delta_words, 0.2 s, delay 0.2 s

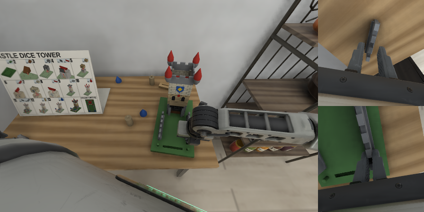R 122 468 197, 3 98 19, 99 0 -15, 8. L -629 462 186, 0 100 -1, 65 0 -76, 26. Base. Head 20 53. Camera 526, 0 79 61, 100 0 0

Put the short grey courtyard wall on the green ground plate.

R left 1 down 7 ccw 1 close 8 L right 0 E499500
